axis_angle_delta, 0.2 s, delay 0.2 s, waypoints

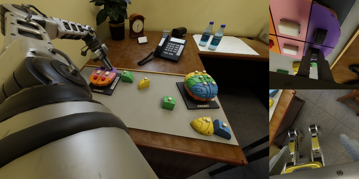R 299 -165 1103, 0 0 -100, 0 -100 0, 110. L 303 629 843, 30 -34 -89, 76 65 0, 15. Base. Head 54 45. Camera 87 66 1232, 41 58 -71, 81 -58 0

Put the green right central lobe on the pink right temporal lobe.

right position: 0.0 0.1 0.0
left position: 0.0 0.0 0.4; rotation: -0.18 0.31 0.93 0.2; gripper: 2.4
base: 0.0 0.0 0.0
